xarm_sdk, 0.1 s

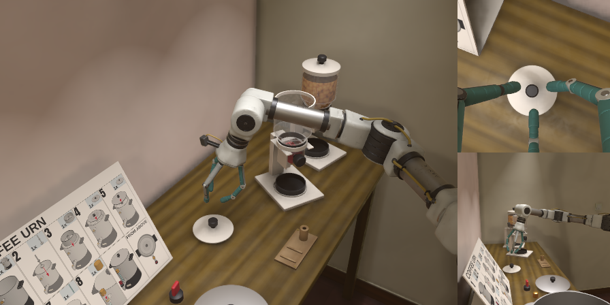R 675 -563 135, 33 -4 -94, -55 -82 -16, 42, tips 0 -28 199, 24 14 199, -23 14 199. Base. Camera 513 465 986, 9 -82 -56, -99 -11 -1
arm.set_servo_cartesian([674.6, -563.1, 135.2, -170.5, -16.8, -36.6])
arm.set_gripper_position(204)
arm.move_thumb(0.0, -27.9, 199.1)
arm.move_index(23.8, 13.6, 199.4)
arm.move_middle(-23.3, 13.5, 199.1)
base.move(0.0, 0.0, 0.0)

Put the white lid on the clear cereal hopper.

arm.set_servo_cartesian([677.9, -560.0, 125.6, -170.3, -16.9, -36.2])
arm.set_gripper_position(208)
arm.move_thumb(0.0, -28.2, 199.1)
arm.move_index(24.5, 14.2, 199.2)
arm.move_middle(-23.6, 13.9, 199.2)
base.move(0.1, 0.0, 0.0)
